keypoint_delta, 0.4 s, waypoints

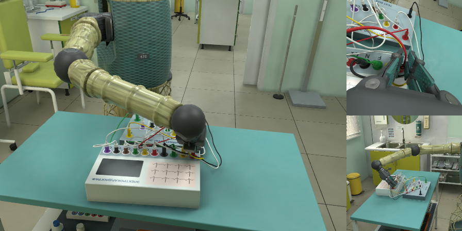R 76 548 815, 14 73 67, 98 0 -20, 12. Camera 664, 1 48 88, 100 -2 0

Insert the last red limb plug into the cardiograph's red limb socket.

R500501500489498502509499498
